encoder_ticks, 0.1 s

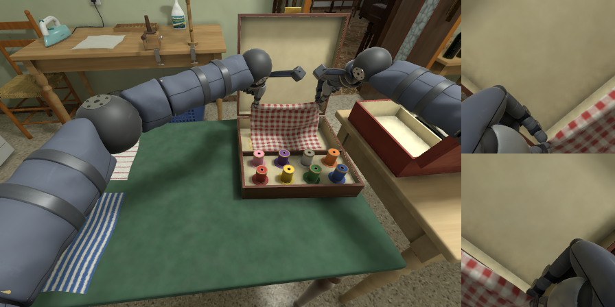R joints 88 41 -83 71 -115 52 -149, 747 -262 953, 19 2 -98, 98 10 19, 0, tips 9 42 124, 18 49 125, 6 45 63, -10 43 56, -22 42 51. L joints 90 0 -86 55 48 -65 60, 732 -58 953, 19 -1 -98, -98 5 -19, 0, tips 15 -39 123, 17 -53 124, 7 -45 63, -10 -43 56, -22 -42 51. Torso joints 604. Base. Head 2 45. Camera 132 3 1318, 71 2 -71, 3 -100 0
3051,2516,1104,2856,734,2638,348,0,9,42,124,18,49,125,6,45,63,-10,43,56,-22,42,51,3075,2052,1068,2679,2596,1305,2728,0,15,-39,123,17,-53,124,7,-45,63,-10,-43,56,-22,-42,51,604,0,0,2048,2071,2561

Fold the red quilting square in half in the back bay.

3038,2487,1103,2801,745,2618,321,0,16,55,120,20,36,120,6,45,63,-10,43,56,-21,42,51,3059,2027,1070,2613,2599,1337,2698,0,16,-53,118,18,-42,119,7,-45,63,-10,-44,55,-21,-41,51,604,0,0,2048,2070,2561
